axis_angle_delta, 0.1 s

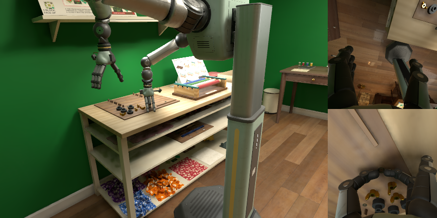R 573 -42 11, -1 3 -100, -79 62 2, 9, tips 0 -16 129, 23 91 139, 0 10 131, -23 91 138. L 427 370 293, 0 0 -100, 0 -100 0, 126, tips 0 76 145, 23 -74 147, 0 -74 147, -23 -74 147. Base. Camera -413 975 503, 60 -72 -34, -78 -63 -5

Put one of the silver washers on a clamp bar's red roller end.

right position: 0.0 -0.1 2.1; rotation: -0.11 0.13 -0.99 0.5; gripper: 0.0; thumb: 0.0 0.4 -0.1; index: 0.0 0.0 -0.1; middle: 0.0 -0.6 -0.3; ring: 0.0 -0.2 0.1
left position: 0.0 0.0 0.0
base: 0.0 0.0 0.0
